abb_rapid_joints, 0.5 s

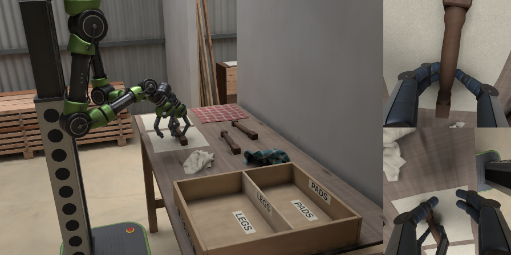R joints -21 -22 133 -19 -75 -151, 364 -149 95, 0 0 -100, -99 15 0, 33, tips 0 -26 146, 12 25 147, -12 25 147. L joints -35 -2 103 -23 -69 -142, 454 5 28, 0 0 -100, 100 0 0, 24, tips 0 21 145, 12 -19 147, -12 -20 147. Torso joints 704. Base. Camera 113 -1650 685, 22 91 -35, 97 -25 -4
T_ROB_R: MoveAbsJ [-21.2,-22.1,132.5,-19.3,-74.9,-151.3], vmax, fine, tool0;
T_ROB_R: g_MoveTo 33.4;
T_ROB_R: Set_thumb [0.0,-25.7,145.8];
T_ROB_R: Set_index [11.5,24.7,146.7];
T_ROB_R: Set_middle [-11.5,25.0,146.8];
T_ROB_L: MoveAbsJ [-35.4,-1.6,103.1,-23.4,-68.8,-142.5], vmax, fine, tool0;
T_ROB_L: g_MoveTo 23.7;
T_ROB_L: Set_thumb [0.0,21.4,144.9];
T_ROB_L: Set_index [11.5,-19.2,146.8];
T_ROB_L: Set_middle [-11.5,-19.7,147.0];
Set_torso [704.4];
Set_base [0.0,0.0,0.0];

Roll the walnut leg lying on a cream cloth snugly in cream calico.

T_ROB_R: g_MoveTo 33.1;
T_ROB_R: Set_thumb [0.0,-25.8,145.7];
T_ROB_R: Set_index [11.5,24.8,146.7];
T_ROB_R: Set_middle [-11.5,25.1,146.7];
T_ROB_L: MoveAbsJ [-36.1,-1.1,102.1,-24.0,-68.8,-141.0], vmax, fine, tool0;
T_ROB_L: g_MoveTo 8.9;
T_ROB_L: Set_thumb [0.0,4.9,138.7];
T_ROB_L: Set_index [11.5,-5.1,141.9];
T_ROB_L: Set_middle [-11.5,-5.0,142.0];
Set_base [0.0,0.1,0.0];
